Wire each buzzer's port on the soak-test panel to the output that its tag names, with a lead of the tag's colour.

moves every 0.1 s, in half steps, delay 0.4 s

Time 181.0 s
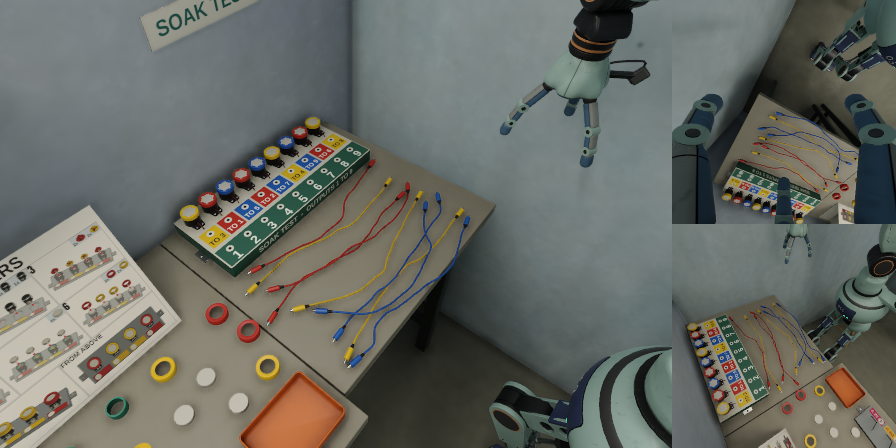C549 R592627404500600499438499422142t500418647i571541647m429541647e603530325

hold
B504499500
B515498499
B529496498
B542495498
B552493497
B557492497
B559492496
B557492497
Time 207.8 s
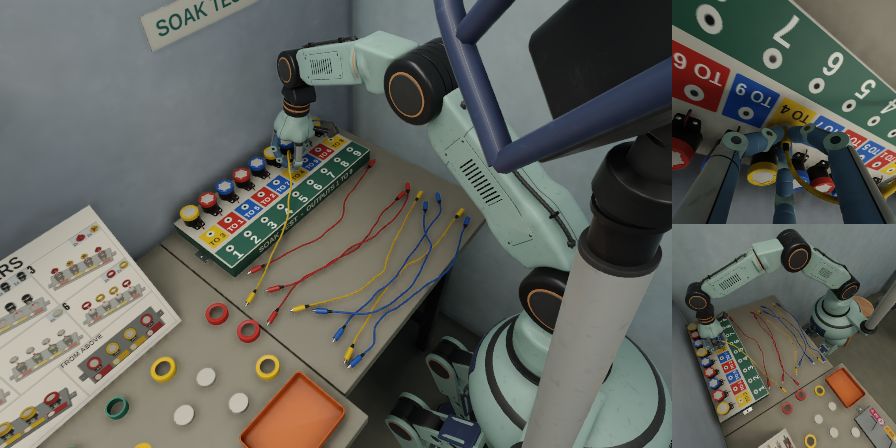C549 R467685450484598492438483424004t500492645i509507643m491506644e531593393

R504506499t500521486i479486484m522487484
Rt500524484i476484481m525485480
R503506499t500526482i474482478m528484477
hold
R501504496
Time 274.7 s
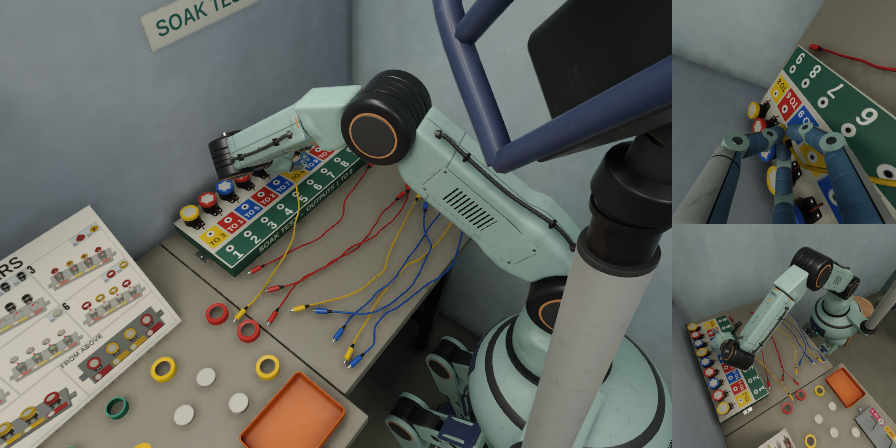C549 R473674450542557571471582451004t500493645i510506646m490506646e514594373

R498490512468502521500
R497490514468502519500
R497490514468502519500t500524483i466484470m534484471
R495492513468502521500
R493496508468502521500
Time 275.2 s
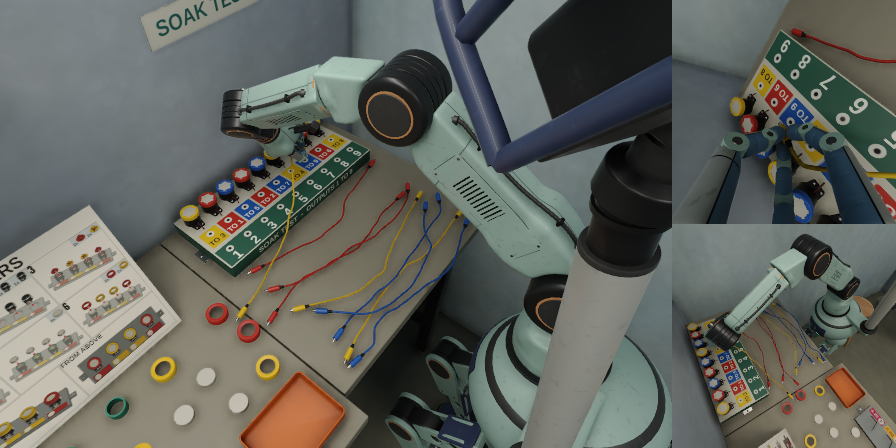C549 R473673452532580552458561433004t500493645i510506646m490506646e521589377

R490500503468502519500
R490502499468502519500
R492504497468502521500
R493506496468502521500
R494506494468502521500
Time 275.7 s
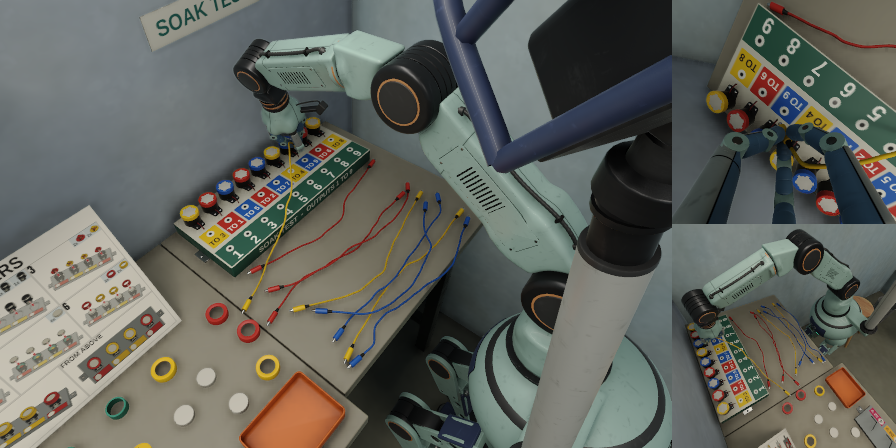C549 R471671454516596524448529420004t500493645i509506646m490506646e525590384

R494508494468502521500
R497506497468502519500
R499506497473502516500
R497506497478500514500t500523484i465484470
R497504497487500508500
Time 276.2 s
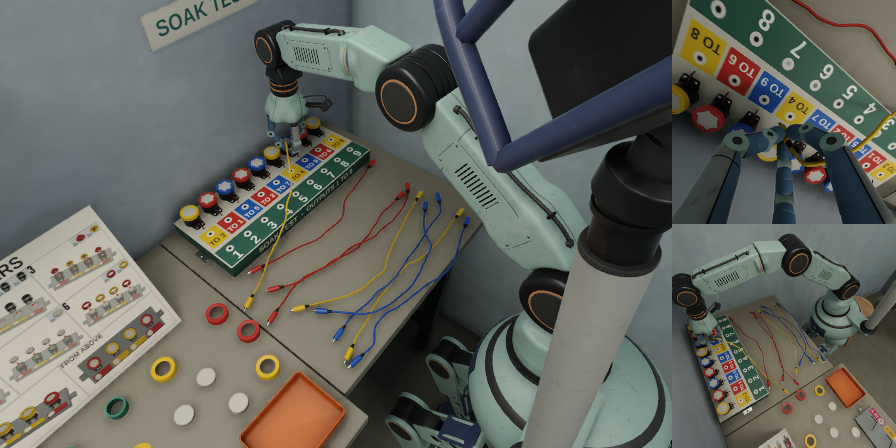C549 R468672452498600494444494418004t500493645i509506646m490506646e528596392

R499502497
hold
hold
hold
hold
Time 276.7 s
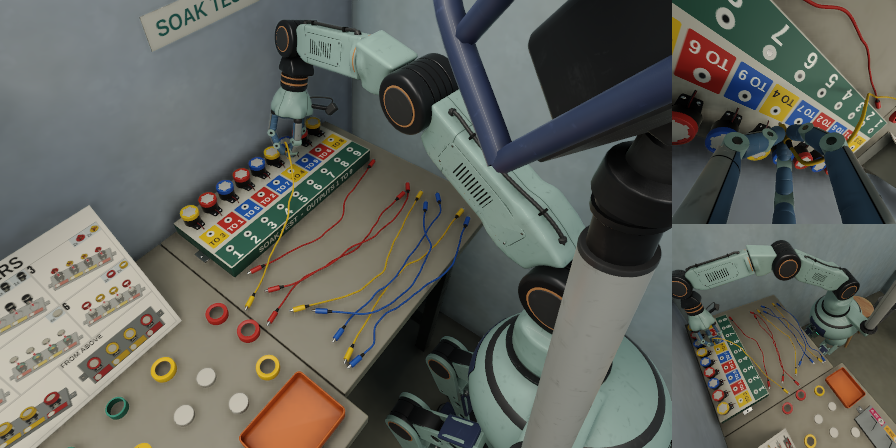C549 R466674451484595473445469422004t500493645i509507646m490506647e530603400

hold
hold
hold
Rt501522485m535484471
hold
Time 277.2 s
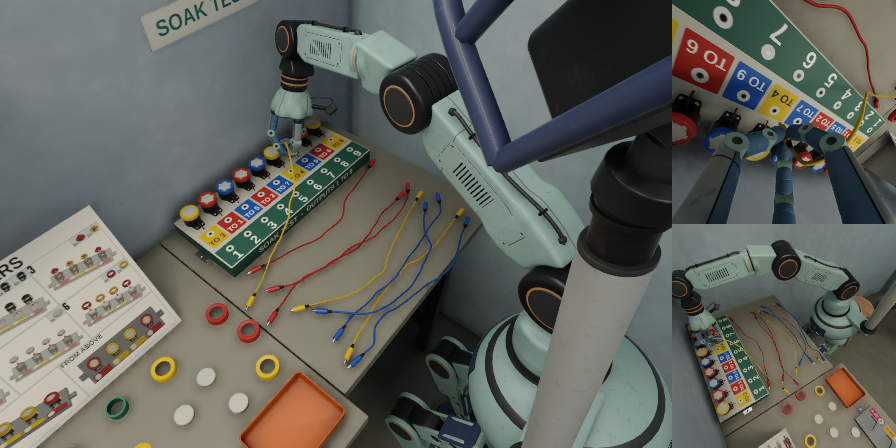C549 R466674450484595473445469422004t500493645i509507646m490506647e530603399

hold
hold
hold
hold
hold
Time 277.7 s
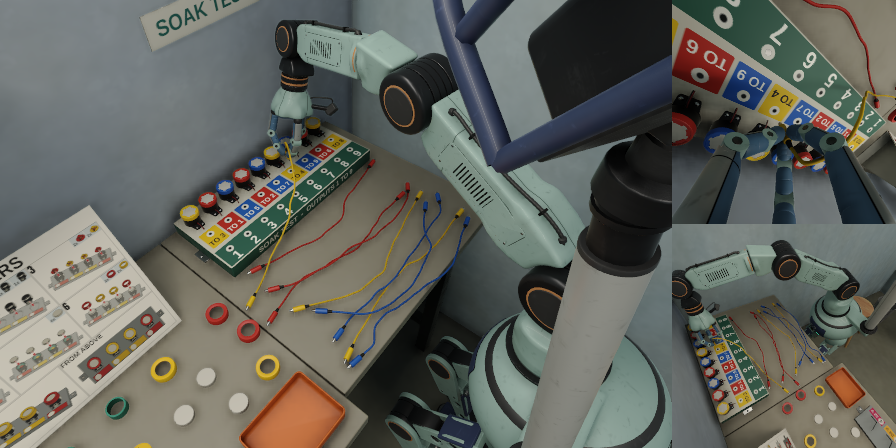C549 R467674450484595473445469422004t500493645i509507646m490506647e530603399

hold
hold
hold
Rt501522486i464485469m535485471
hold
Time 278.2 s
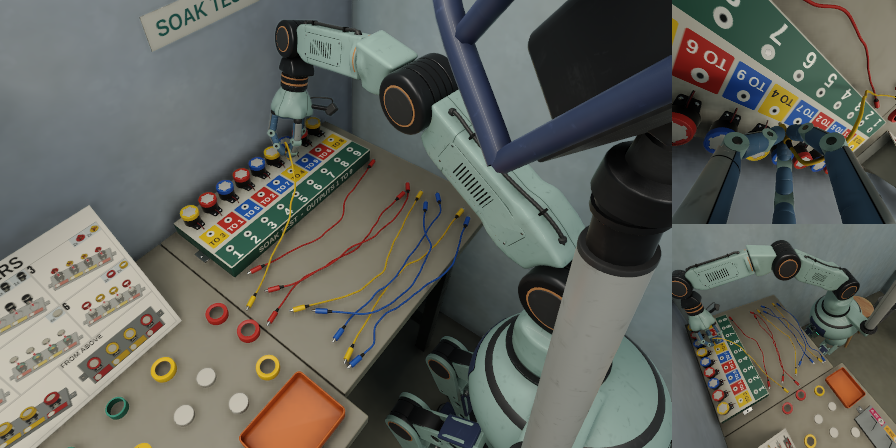C549 R467674450484595473445469422004t500493645i509507646m490506647e530603399

hold
hold
hold
R500508500
R500516500
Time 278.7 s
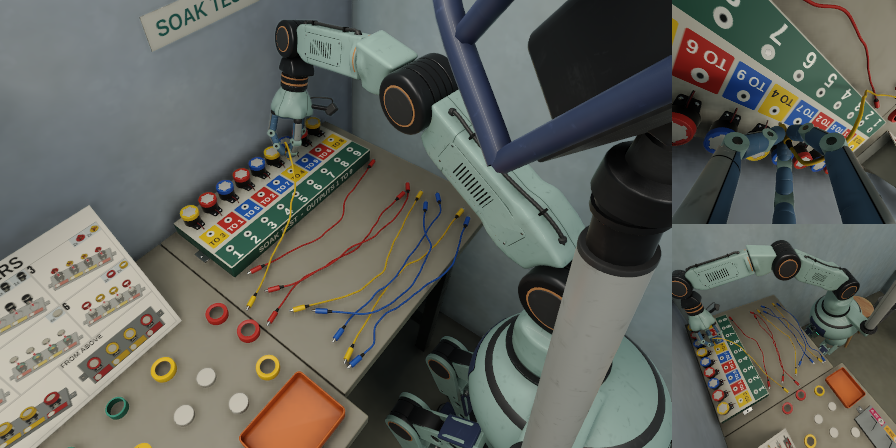C549 R467674450484595473445469422004t500493645i509507646m490506647e530603399

R499524502
R501528503
R501526503
R500520500
R500518500t501521487
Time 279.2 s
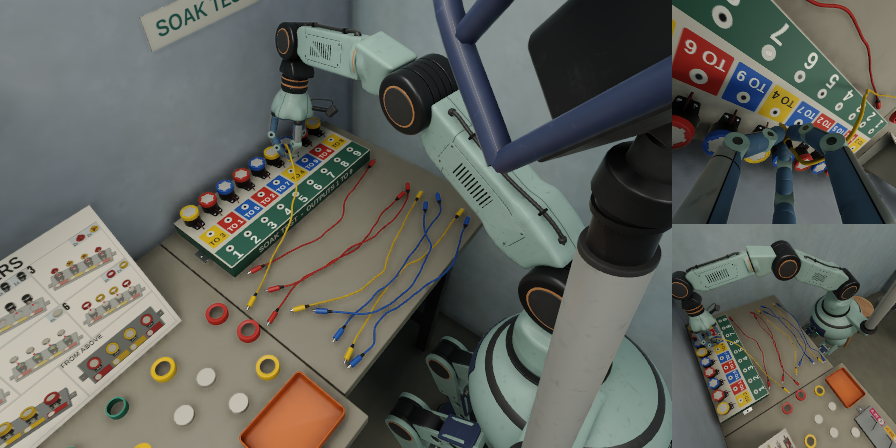C549 R467675450484595473445469422004t500493645i509507646m490506647e530603400

R500514500
R500512500
R500510500
hold
hold
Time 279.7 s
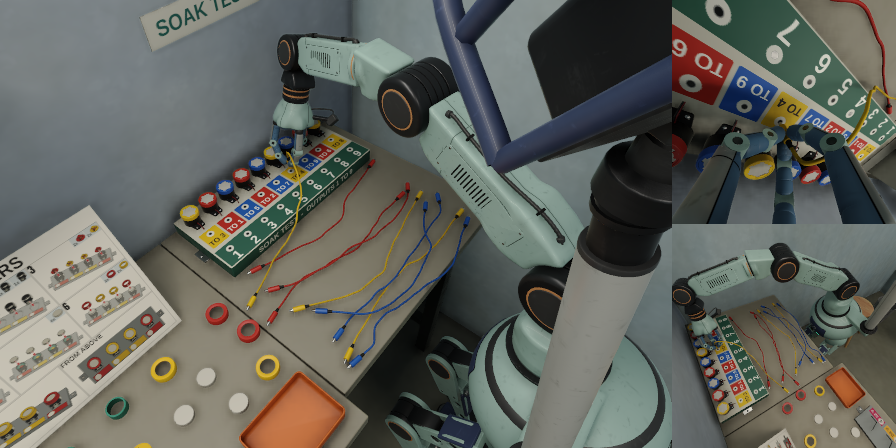C549 R467682451484595473445469422004t500493645i509507646m490506647e529605400

hold
hold
hold
R499506497t501519487m536485470
R499508497
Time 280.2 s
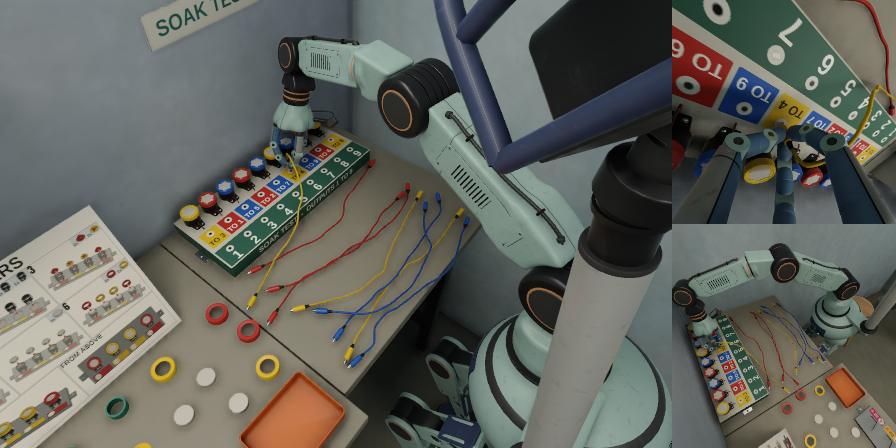C549 R467683451484595473445469422004t500494645i509508646m490507647e529606401

R500512500
R500514500
R500514500
R500514500
hold
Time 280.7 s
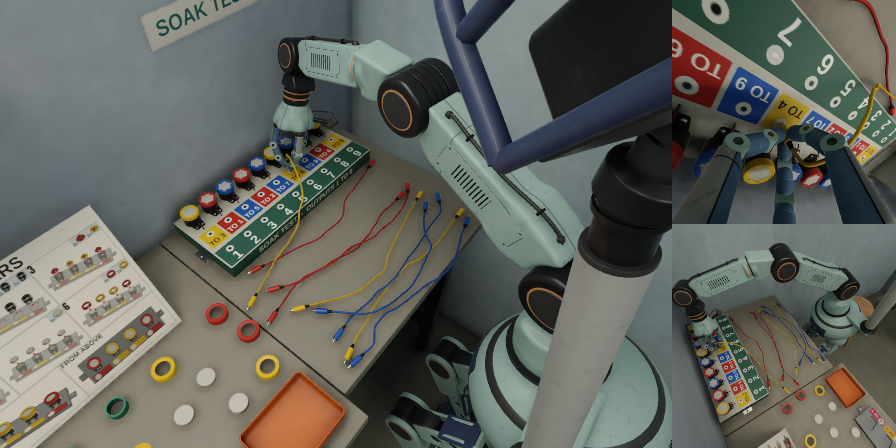C549 R467683451484595473445469422004t500494645i509508646m490507647e529605400

Rt501518489i464483468
hold
hold
R501516503
R501518503
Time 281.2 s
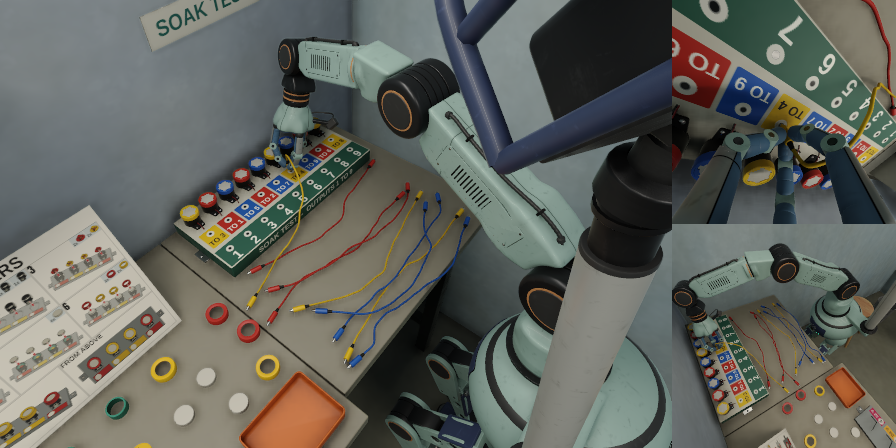C549 R466683451484595473445468422004t500494645i509509646m490508647e529606400

R501522503
R501524503
Rt500522483i469477471m534479470
hold
hold
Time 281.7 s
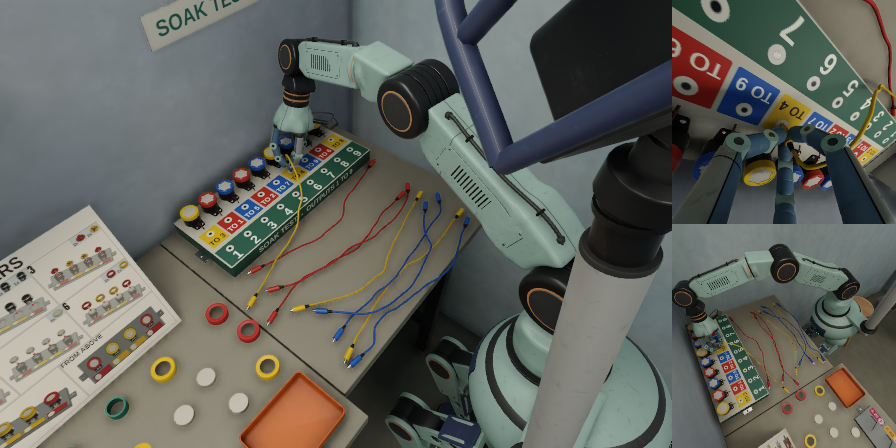C549 R466684451484595473446468422004t500495645i508509646m490508647e529606401

R502526501
R502528501
hold
hold
hold
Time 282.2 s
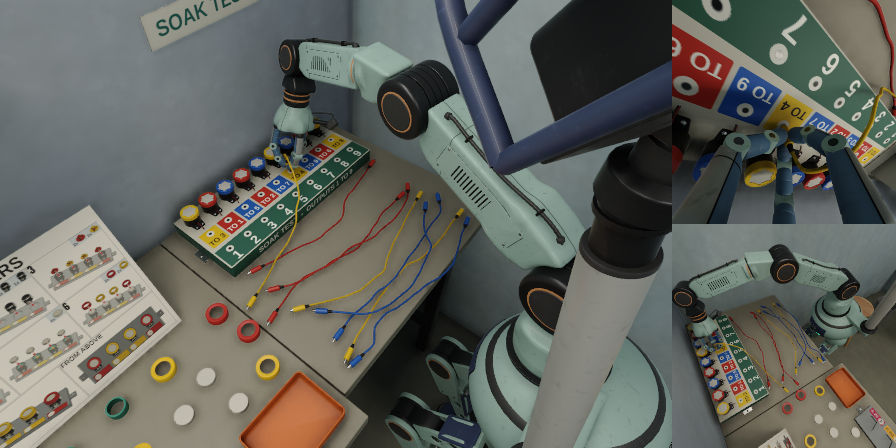C549 R466684451483595473446468422004t500496644i508510646m489507647e529607401

R501532498
R501534498
R501534498t500520486i470476473
Ri473474474m533488474
Rt500517489i479474479m531491477
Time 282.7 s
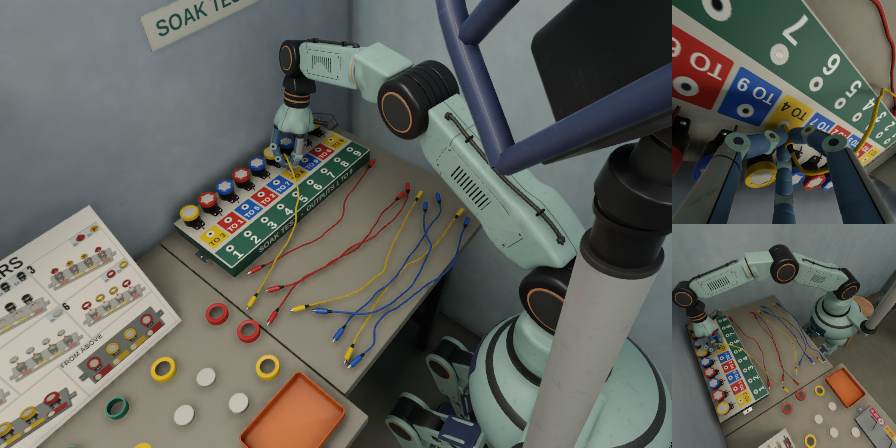C549 R466684451483595473446468422004t500496643i507510645m489507647e529607401

Rm531492476
hold
hold
hold
hold
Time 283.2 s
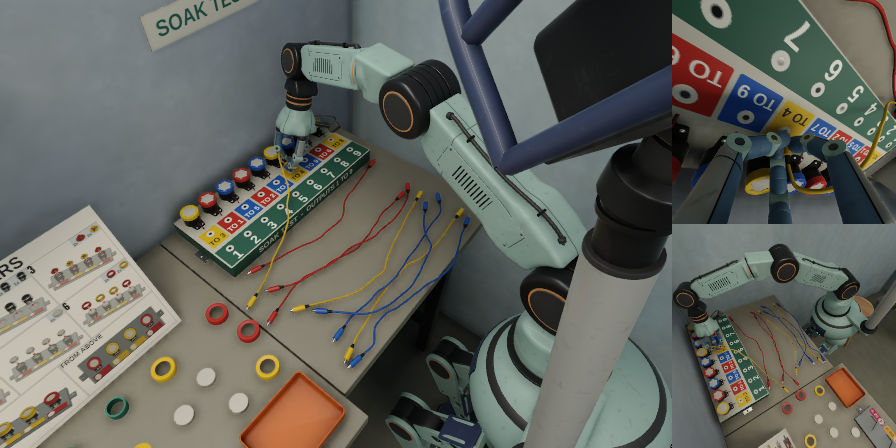C549 R468686451483595473446468422000t500499641i499514641m491495643e529606401

hold
hold
hold
hold
hold
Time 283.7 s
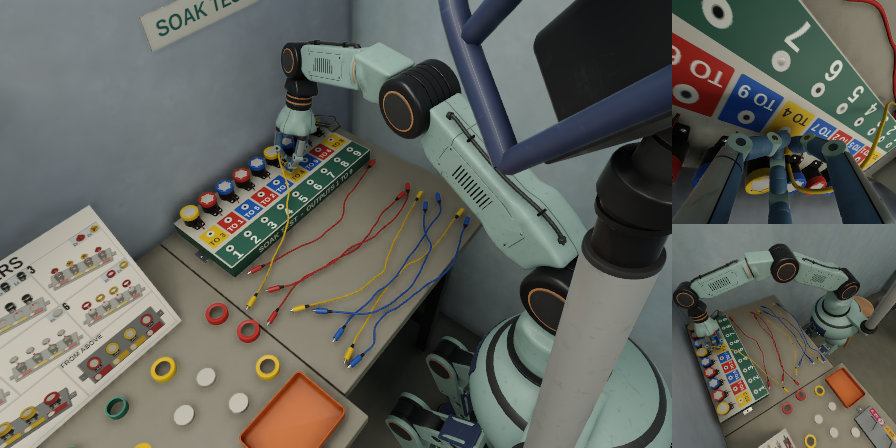C549 R468686451483595473446468422000t500500641i499514641m491495643e529606401

hold
R494518500
R494512498
R496506499
R496502499
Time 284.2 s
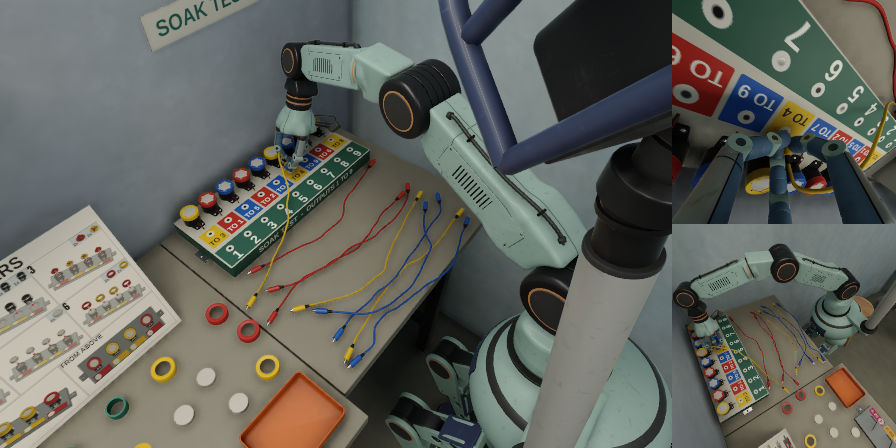C549 R468686451483595473446469422000t500500641i499514641m491495643e529606401

R496502501t500517487
hold
hold
Rt500483504i499500500m500512500
Rt500484504m497513500
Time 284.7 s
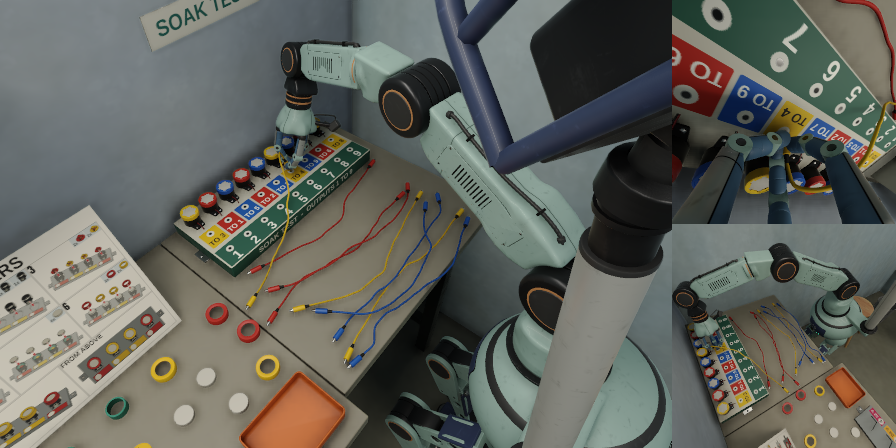C549 R468685451484595473446469422000t500500642i497513642m490494643e529606401

Rt500483505i499500500m497513501
Rt500491504i499498499m495514502
Rt500501501m495519504
Rm494519504
Rt500505499m493516502
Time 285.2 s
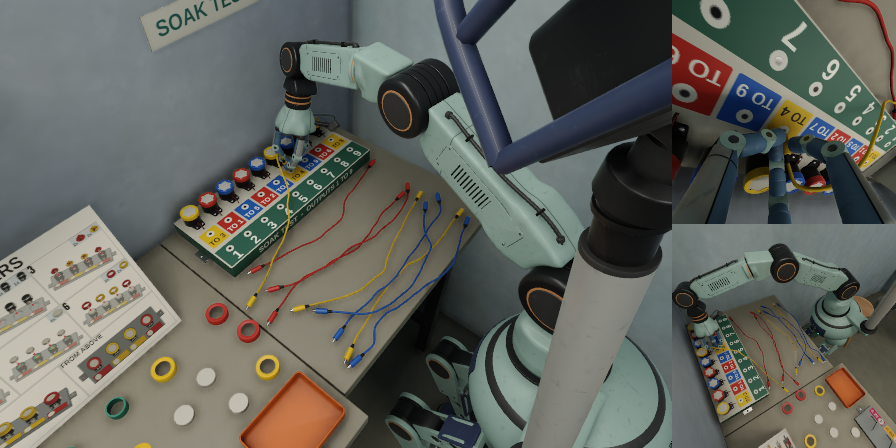C549 R467685451484595473446469422010t500489644i498516643m488497642e529606401

Rt500506498m488506502
Rt500504498m490500501
Rt500499501m493497500
Rt500496502m498497500
Rt500495503
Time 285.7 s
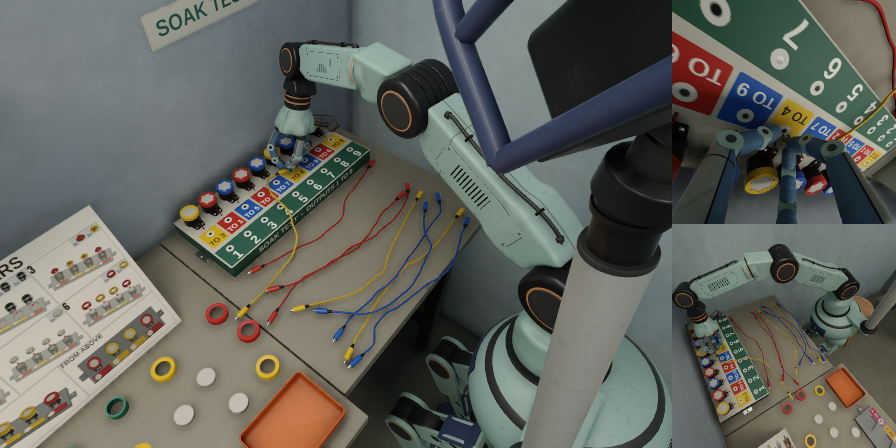C549 R467686451484595473445469422019t500488645i497513642m481519646e529606401

Rm500499500
Rt500497501
R500500500t500488501i520498505m508495500
R500496500505494498500t500486501i522499505
R499490497510486495500t500486501i519501504
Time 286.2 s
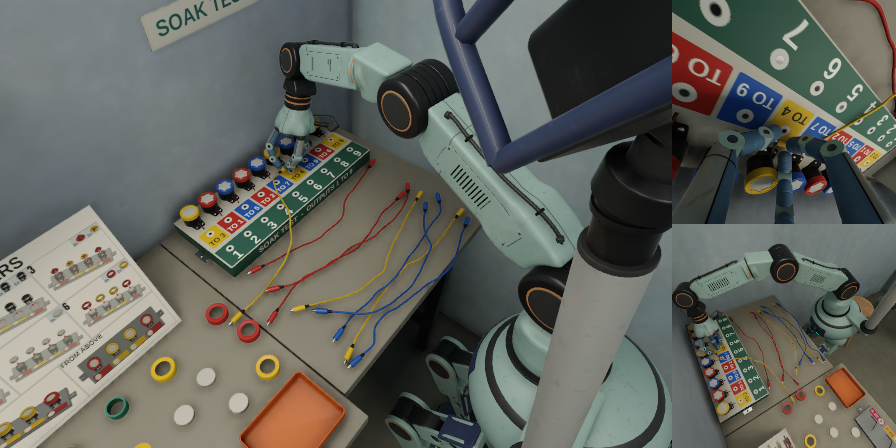C549 R467686451484595473445469422022t500488646i497513642m473517647e529606401

R493484496515480494500t500490501i510500502
R487476495519478494500t500498500
R477474492521476495500t500503500i502499500
R468478487519474494500t500505500
R467482486519474494500
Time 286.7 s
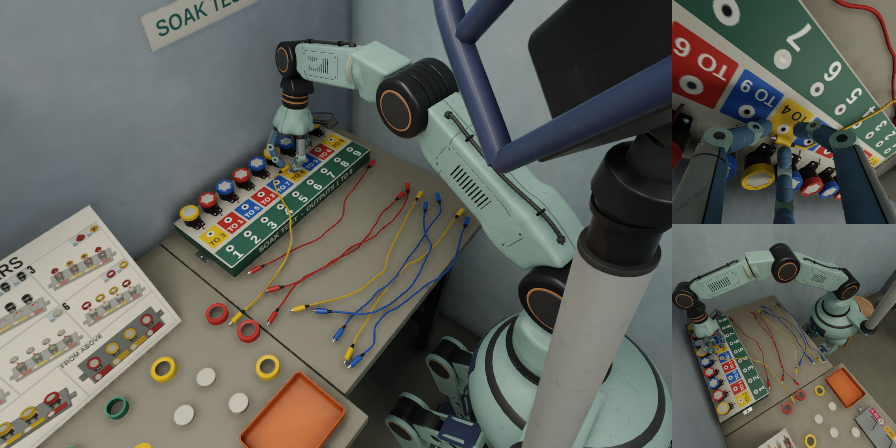C549 R467684451488596477450474417031t500474647i517512646m480512647e529605400

R472486488519476494500
R482490492516480495500
R487494495512484496500
R492496497508492496500
R498500499503498499500
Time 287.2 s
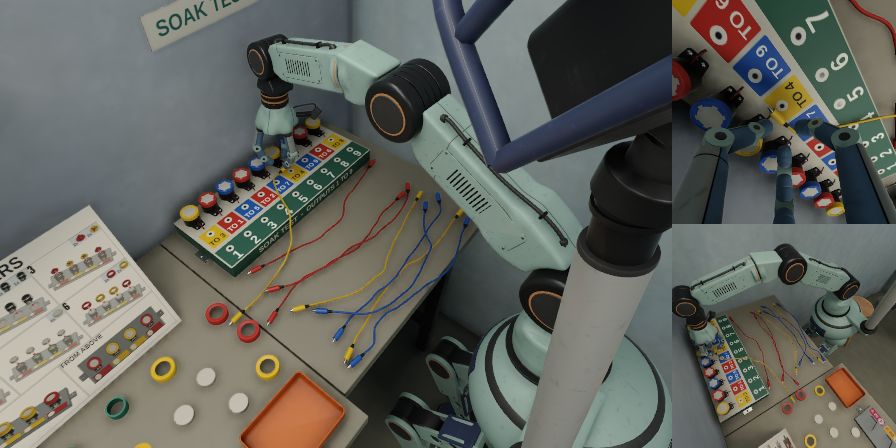C549 R460678449497600493470492405030t500477647i520511646m480512647e524602393

hold
hold
R507506504500498500500
R514512507500496500500
R520518509500494500500
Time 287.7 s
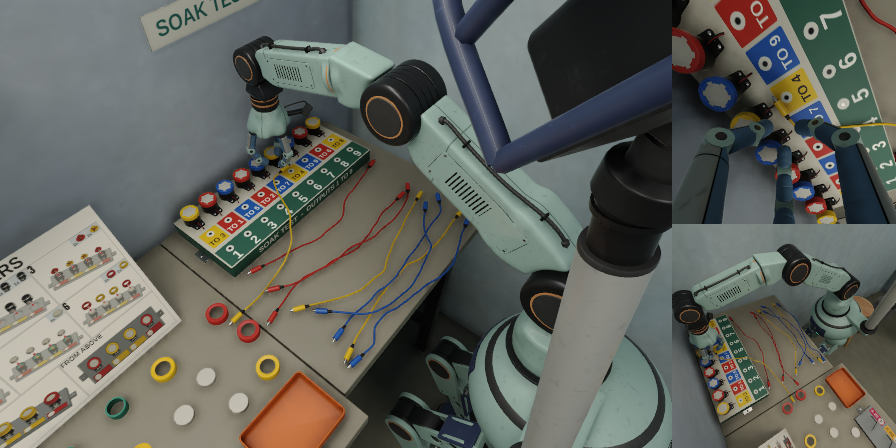C549 R458677448500600500480500402029t500477647i520511646m480512647e522600390

R520524509
R513528506500498500500
R503526503
R500520500
R500514500
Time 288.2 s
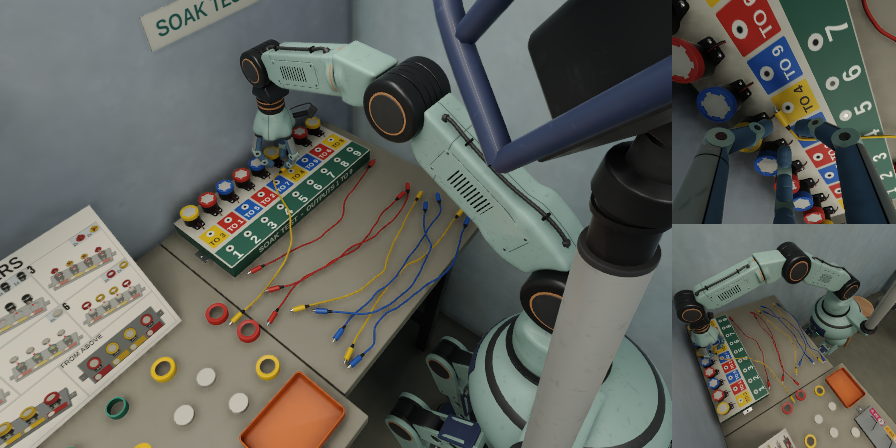C549 R461680449500600500483500401029t500477647i520511646m480512647e523599390

hold
hold
hold
Rt500506500i496498500m504497500
hold
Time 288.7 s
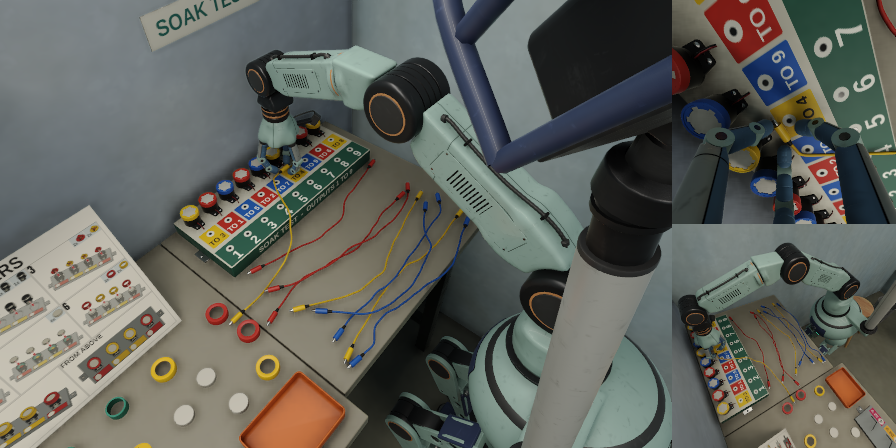C549 R462686450500600500483500401029t500477647i520511646m480512647e523600391

Rt500506500i496498500m505497500
Rt500505500i496498500m505497500
Ri496498500m505497500
Ri496498500
Rt500511495i488493494m513492493
Rt500518490i479488486m522487485
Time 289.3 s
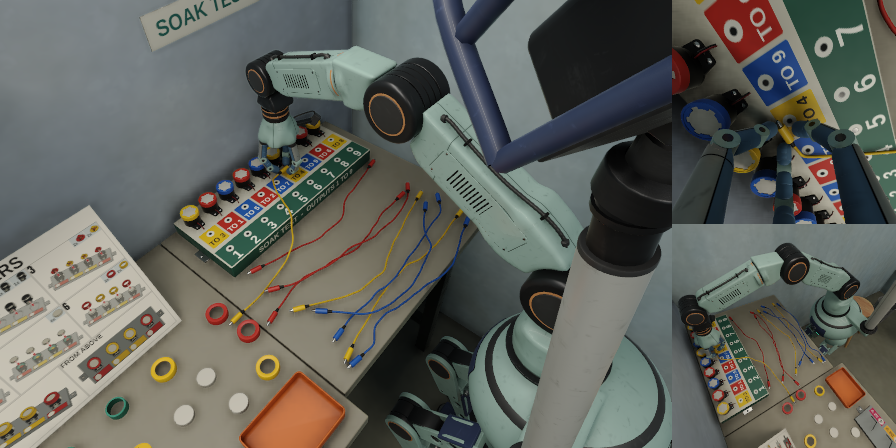C549 R462686450500600500483500401020t500483647i516509647m484509647e523600391

R500502500t500513493i484491490m517491489
Rt500506497i489493494m509497495
Rt500504498i492494496m507501497
Rt500503499i494495497m505502498
Rt500501499i496496498m503503499
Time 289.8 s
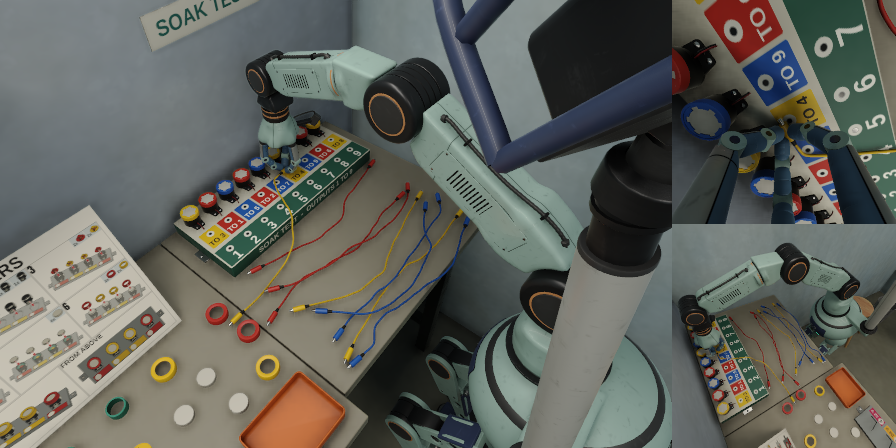C549 R462686450500600500483500401003t500492644i510507645m492501644e523600391

Rt500501500i497496499
R502502501t500500501i498497499m502503500
R508502501i498497499m502504500
R516502503t500499500i498498499m501503500
R526502505t500499500i499499499m500502500
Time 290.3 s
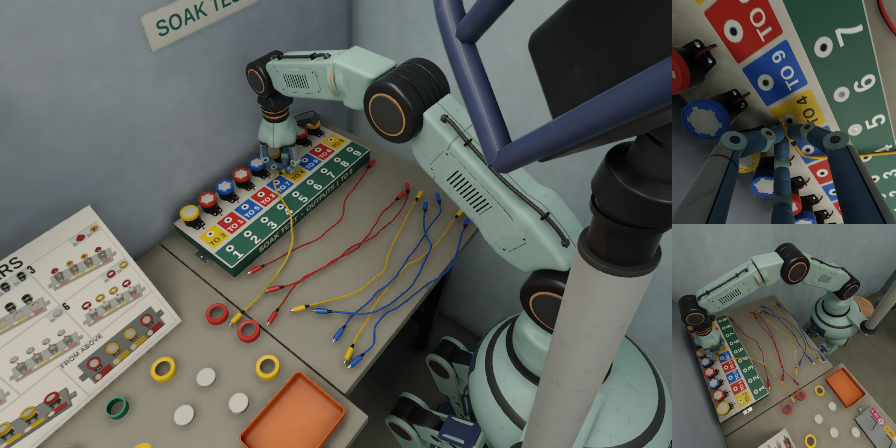C549 R462686450500600500483500401004t500492645i511507645m492502644e523600391

R534502505t500498501i499499500m500502501
R536502506t500498501i500499500m499502501
R534502505t500499501i499499500m500502501
R533502507
R530502506t500498501i500499500
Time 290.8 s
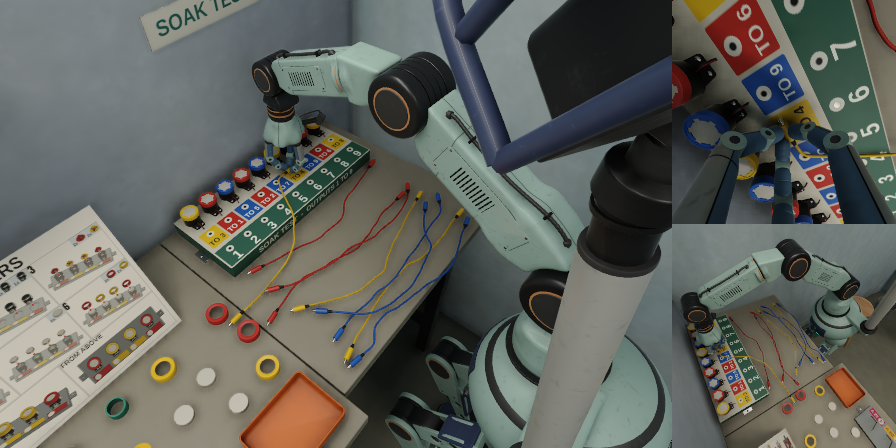C549 R466686450500600500483500401006t500491645i512507646m490504645e525598391

R520502505
R510502501m500502501
R504502501
hold
hold
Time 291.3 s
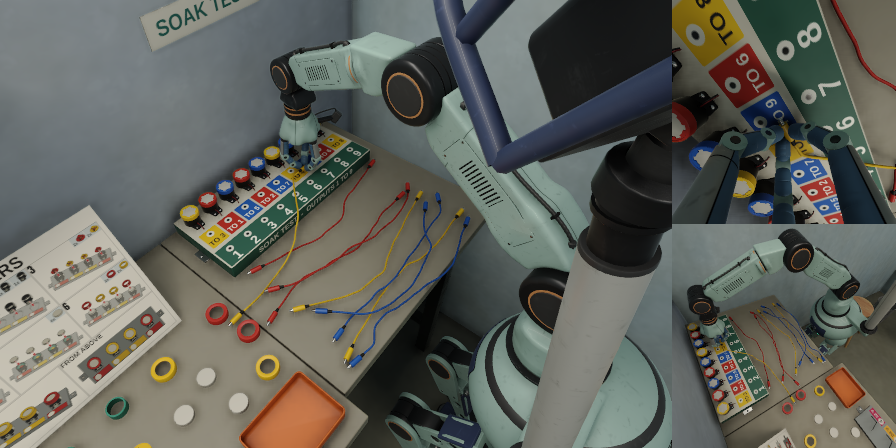C549 R475686452500600500483500401007t500491645i512507646m490504646e530592391

hold
hold
hold
Rt500489498i507504499m492504499
Rt500490498
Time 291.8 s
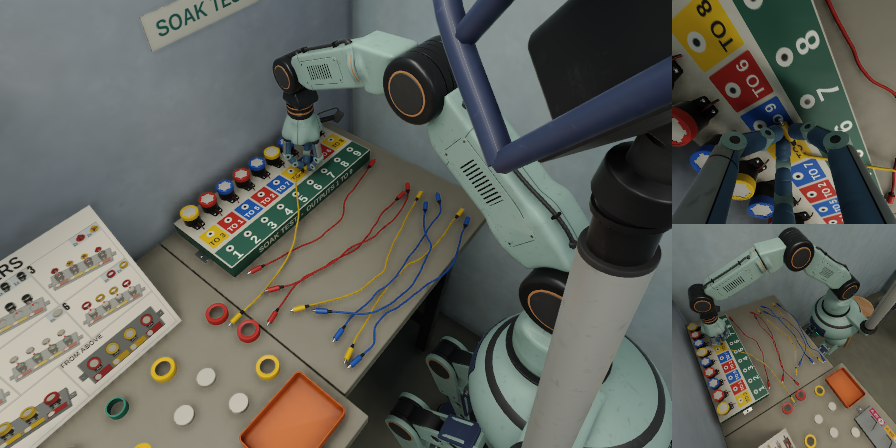C549 R476686452500600500483500401007t500490646i512507646m490505646e530592391

Rt500490498i507504499m493504499
Rt500491501i510505500m491506500
Rt500494502i506503501m493505501
R500500500
Rt500500501m498502501
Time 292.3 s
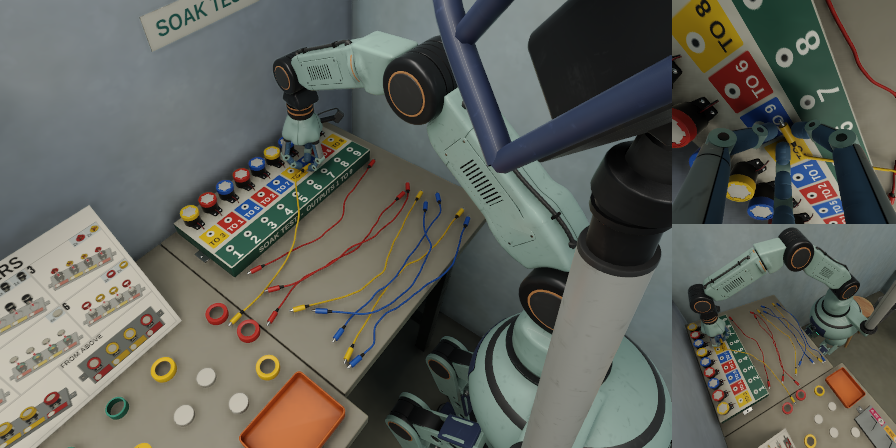C549 R476686452500600500483500401021t500482644i517510645m484508645e530592391

Rt500500501i500500501
hold
Rt500500501
hold
hold
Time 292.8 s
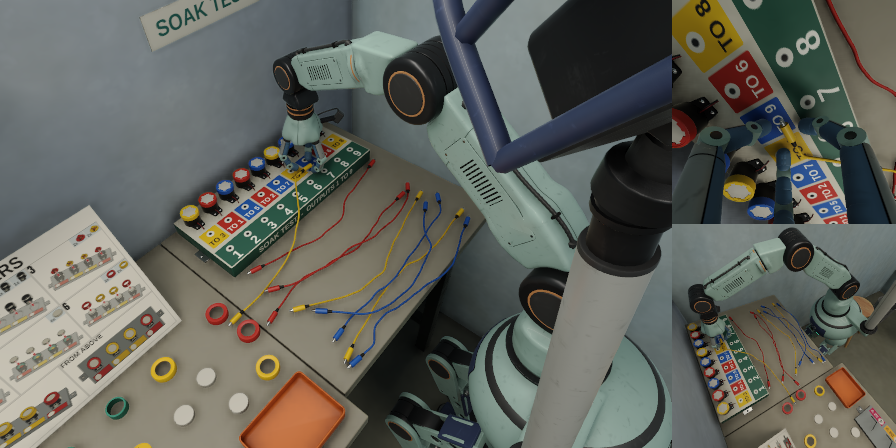C549 R476686452500600500483500401036t500475646i524514646m477513646e530592391

R500498500
R500494500
R498490499500508500500
R498486499500516500500
R494482500500522500500
R489478502500528500500
R485482501503530499500
R480484502503530499500
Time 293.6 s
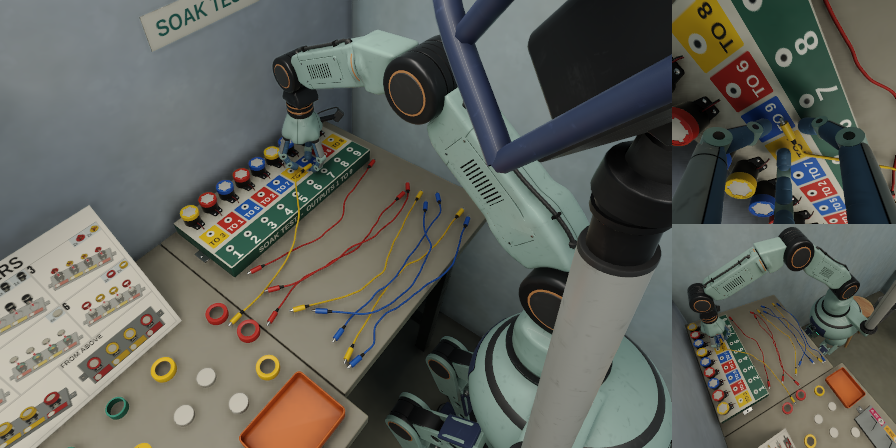C549 R476685452500600500481500402036t500475647i523514647m477513646e530591391

R483486500500530500500
R487488502500530500500
R491492501502526501500
R494496500502520501500
R496498501500510500500
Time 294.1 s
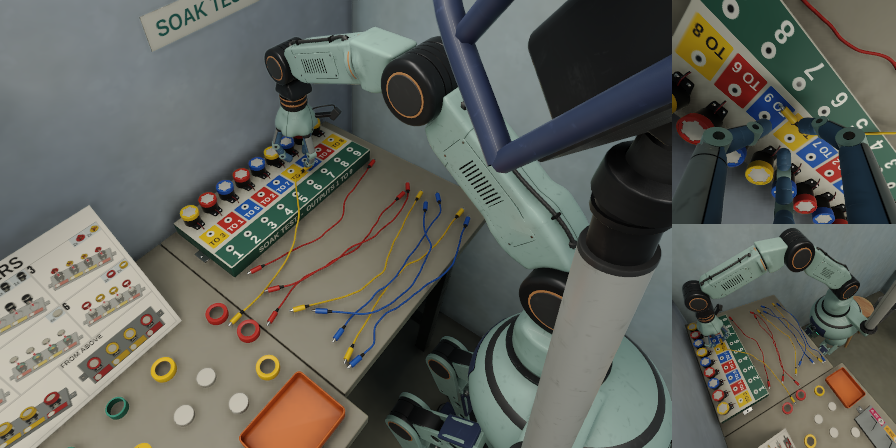C549 R472680452501600501457502410036t500475647i523514647m477513646e529592390

hold
hold
hold
hold
R513504494500508500500
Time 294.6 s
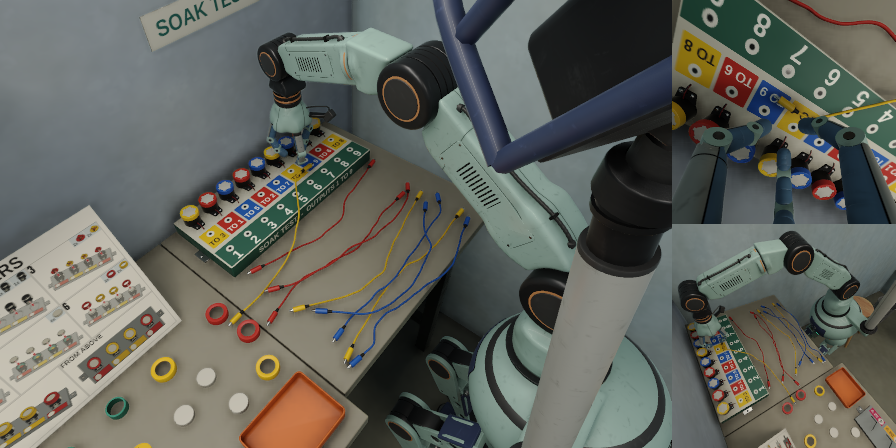C549 R470678453501600502439502421036t500475647i523514647m477513646e528594390

R525510489501514498500
R527516490503516499500
R524524491500514500500
R515524494500508500500
R504518499
hold
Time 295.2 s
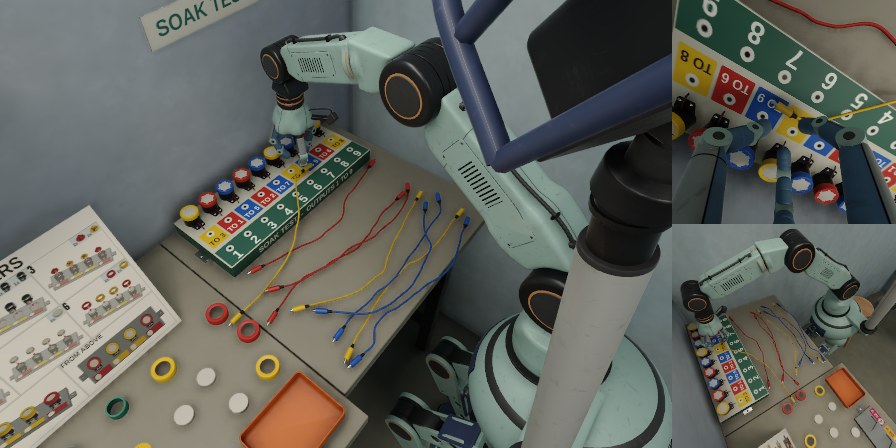C549 R473679451502600502435503424036t500475647i523514647m477513646e529591390

hold
R500500500
hold
Rm501500500
hold
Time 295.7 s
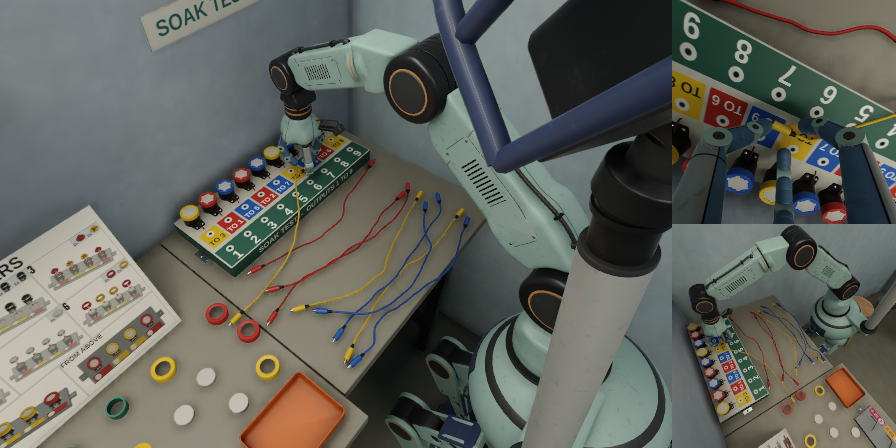C549 R476684450502600502430503428036t500475647i523514647m477513646e530590389

hold
hold
Rm501499500
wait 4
Rm501500500
hold
hold
R500508500i493496501m507495501
R500516500m507495501
R500512500i492495501m507495501
Ri491494499m507496500
hold
Rt500501499
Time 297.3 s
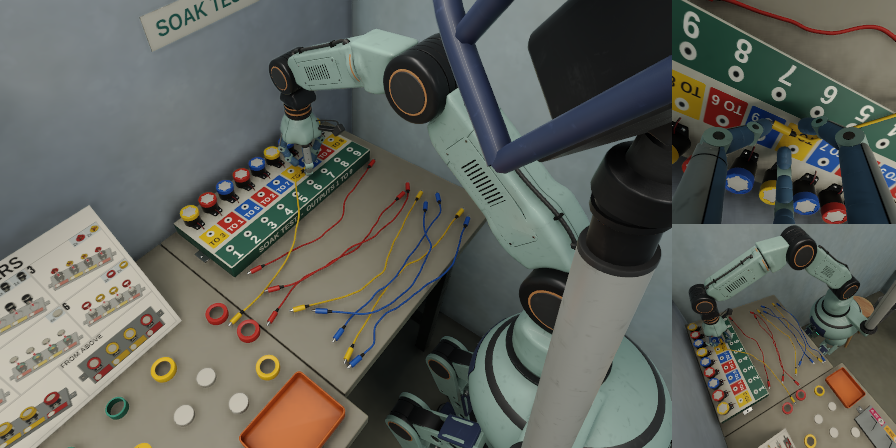C549 R476684450502600502430503428033t500475647i523513647m480512646e530590389

Ri496498499m502499499
Ri494498498m503499498
Ri492497497m505499497
Rt500502500i491497496m506499497
Rt500503500i491497496m507499497
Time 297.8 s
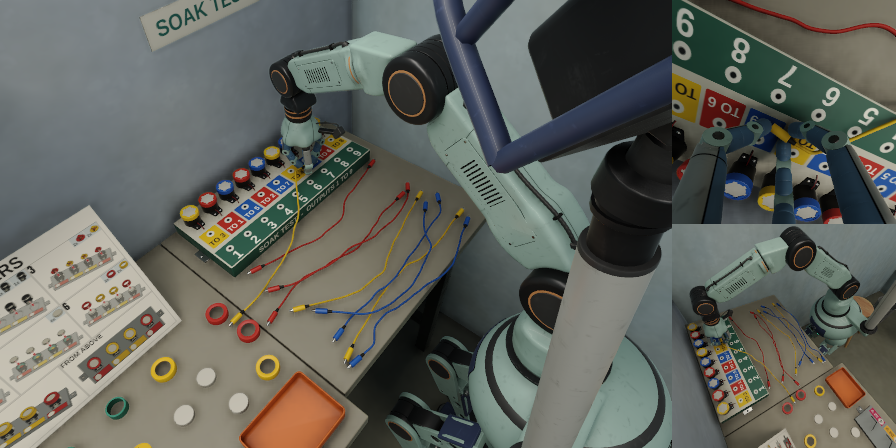C549 R476686450502600502430503428019t500475647i513507647m488506648e530591389

Ri491496495m508499497
Rt500504500i490496495m509499497
hold
hold
hold
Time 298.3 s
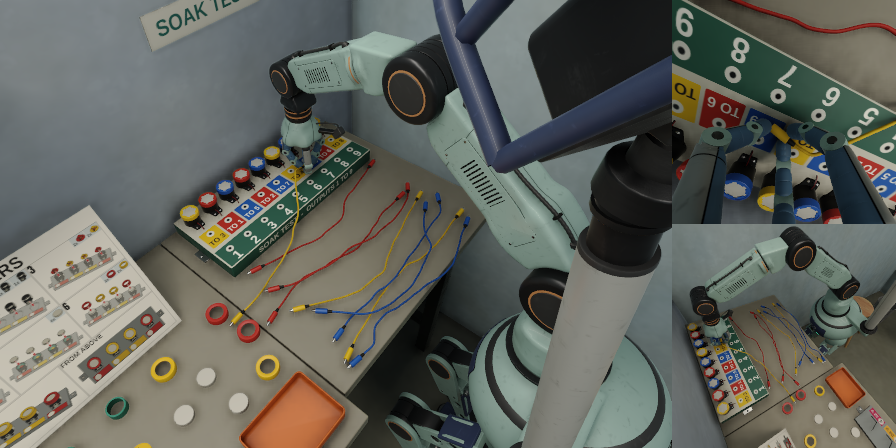C549 R476686450502600502430503428017t500475647i511506647m489506647e530591389

hold
hold
hold
R498502499503500497500
R499500497510500491500
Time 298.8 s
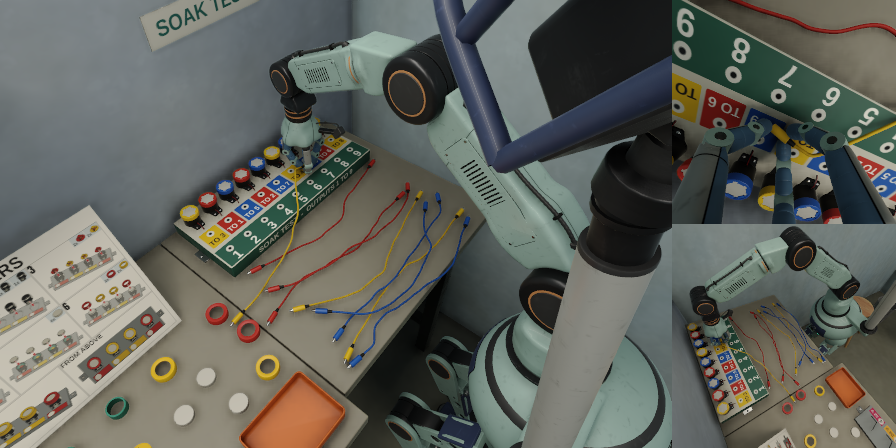C549 R476686450502600502430503428017t500476647i510506647m489506647e530591389

R497498497516502484500
R495498496522502478500
R495498496528500474500
R495498496528500474500
R495498496528500474500
